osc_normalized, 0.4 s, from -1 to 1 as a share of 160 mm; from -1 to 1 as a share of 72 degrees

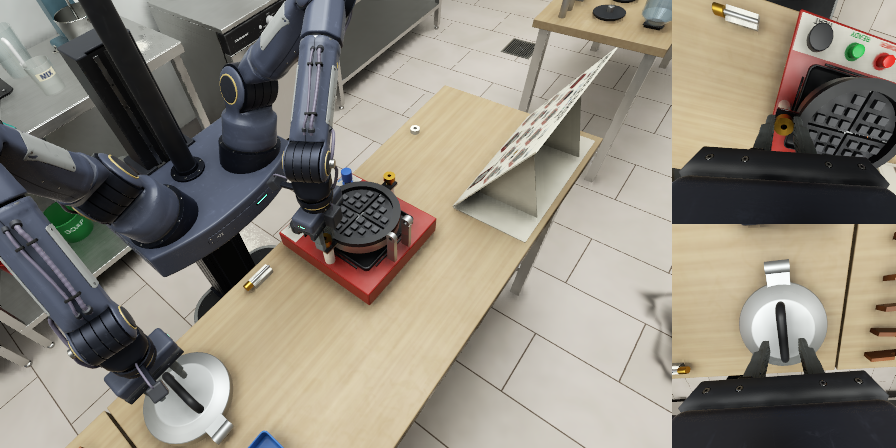R 379 -366 940, 0 0 -100, 2 -100 0, 41. L 422 34 977, 0 0 -100, -16 99 0, 25. Base. Camera 848 -300 1692, -47 41 -78, 76 64 -12

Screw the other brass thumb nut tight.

[0.000, 0.000, 0.000, 0.000, 0.000, 0.000, 0.26, 0.000, 0.002, -0.001, 0.000, 0.000, -0.591, 0.99, 0.000, 0.000, 0.000]
